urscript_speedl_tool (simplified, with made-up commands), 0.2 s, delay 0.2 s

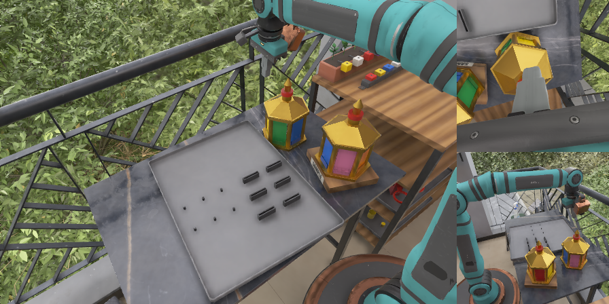R 82 463 803, -4 99 14, -54 -14 83, 0. Camera 1479, -5 71 71, 100 8 0

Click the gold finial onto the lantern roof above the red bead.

speedl(in_tool([0.201, 0.035, 0.114, 0.11, 0.02, 0.00]), a=5)
rq_move(255)
